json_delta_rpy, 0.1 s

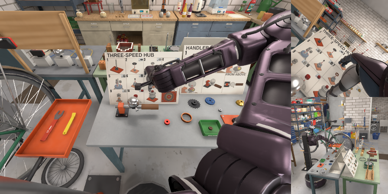R 485 -237 215, 37 -7 -93, 88 -29 37, 75, tips 13 -5 105, 20 83 105, 5 83 105, -8 34 55, -18 33 49. Base. Head -27 47. Camera 122 -39 551, 61 -31 -73, -45 -89 0

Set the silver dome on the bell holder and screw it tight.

{"done": true}
